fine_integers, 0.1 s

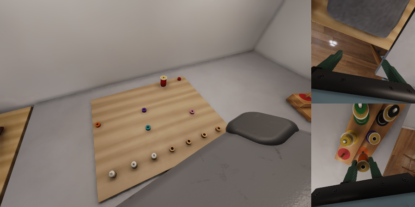R 112 -789 107, 0 0 -100, -96 -27 0, 31. L 352 507 181, 0 0 -100, 0 -100 0, 110. Base. Head -30 50. Camera 207 -39 420, 56 -32 -77, -50 -87 0
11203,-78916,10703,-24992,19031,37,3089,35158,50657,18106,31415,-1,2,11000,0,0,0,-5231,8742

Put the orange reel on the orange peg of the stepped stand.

11204,-78913,10303,-25013,19041,14,0,35162,50687,18097,31416,0,1,11000,-6,-20,-1,-5220,8740
